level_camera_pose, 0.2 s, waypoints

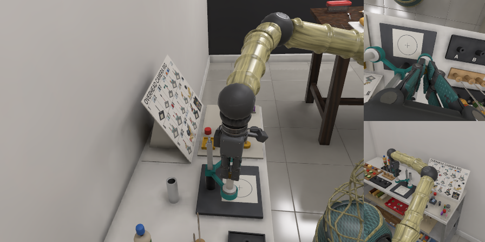R 89 591 621, -5 100 3, -29 2 -96, 8. Camera 1529, -4 55 83, 100 8 0
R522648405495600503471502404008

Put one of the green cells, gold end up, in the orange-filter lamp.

R522648405495600503471502404006
